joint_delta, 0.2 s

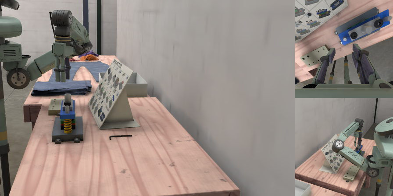R joints 12 116 59 107 -125 -108 98, 329 -364 218, 0 0 -100, -76 -65 0, 50. Torso joints 601. Base. Camera -191 -1710 497, 56 79 -25, 82 -58 4

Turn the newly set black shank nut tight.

R448482462559476494484500 B500500500
